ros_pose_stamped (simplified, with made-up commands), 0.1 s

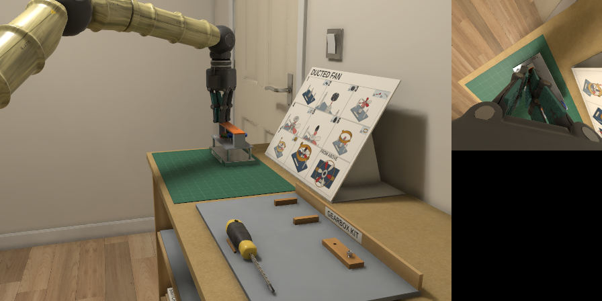R 969 -186 113, 0 0 -100, 0 -100 0, 7. Base. Camera -169 -917 360, 82 52 -25, 53 -85 -1
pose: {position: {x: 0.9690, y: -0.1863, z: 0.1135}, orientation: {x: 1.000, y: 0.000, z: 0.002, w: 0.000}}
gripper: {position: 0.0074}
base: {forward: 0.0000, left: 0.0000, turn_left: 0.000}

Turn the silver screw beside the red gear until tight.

pose: {position: {x: 0.9686, y: -0.1870, z: 0.1131}, orientation: {x: 1.000, y: 0.000, z: 0.002, w: 0.001}}
gripper: {position: 0.0224}
base: {forward: 0.0001, left: 0.0000, turn_left: 0.000}
